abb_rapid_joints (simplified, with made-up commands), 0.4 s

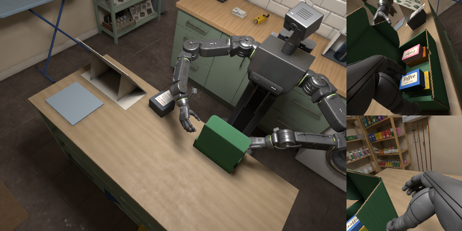R joints 74 53 -82 84 135 -36 1, 595 -143 1022, -19 79 -58, 96 28 7, 62, tips 13 0 105, 18 75 105, 3 74 106, -10 76 102, -23 77 91. L joints 81 60 -94 117 82 -35 -6, 476 119 951, 11 -12 -99, -46 88 -16, 58, tips 13 -4 104, 18 -75 106, 3 -75 106, -10 -76 102, -23 -77 91. Torso joints 732. Base. Camera 1199 66 1918, -51 -30 -81, -63 77 12
T_ROB_R: MoveAbsJ [74.2,53.1,-81.5,83.9,135.1,-35.9,0.8], v10, fine, tool0;
T_ROB_R: g_MoveTo 62.4;
T_ROB_R: Set_thumb [12.8,-0.3,104.7];
T_ROB_R: Set_index [17.5,74.9,105.5];
T_ROB_R: Set_middle [3.3,74.5,105.6];
T_ROB_R: Set_ring [-10.3,75.5,102.5];
T_ROB_R: Set_little [-23.1,76.6,90.9];
T_ROB_L: MoveAbsJ [80.5,59.9,-94.0,117.4,81.8,-35.4,-5.5], v10, fine, tool0;
T_ROB_L: g_MoveTo 58.5;
T_ROB_L: Set_thumb [12.9,-3.7,104.2];
T_ROB_L: Set_index [17.9,-74.9,105.5];
T_ROB_L: Set_middle [3.3,-74.7,105.6];
T_ROB_L: Set_ring [-10.4,-75.8,101.7];
T_ROB_L: Set_little [-23.2,-77.0,91.0];
Set_torso [731.9];
Set_base [0.0,0.0,0.0];

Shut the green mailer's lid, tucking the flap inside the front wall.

T_ROB_R: MoveAbsJ [75.3,46.5,-79.2,71.9,132.7,-47.6,-12.7], v150, fine, tool0;
T_ROB_R: g_MoveTo 59.3;
T_ROB_R: Set_thumb [12.8,3.2,104.7];
T_ROB_R: Set_index [17.6,75.6,104.8];
T_ROB_R: Set_middle [3.3,74.7,105.7];
T_ROB_R: Set_ring [-10.3,75.7,102.5];
T_ROB_R: Set_little [-23.6,77.2,91.6];
T_ROB_L: MoveAbsJ [83.7,64.6,-87.4,129.1,70.3,-36.3,26.8], v200, fine, tool0;
T_ROB_L: g_MoveTo 58.3;
T_ROB_L: Set_thumb [12.8,-3.8,104.2];
T_ROB_L: Set_index [17.3,-74.9,105.5];
T_ROB_L: Set_middle [3.3,-75.0,105.4];
T_ROB_L: Set_ring [-10.5,-76.4,102.0];
T_ROB_L: Set_little [-23.2,-77.2,91.2];
Set_torso [730.5];
Set_base [0.0,0.2,0.0];
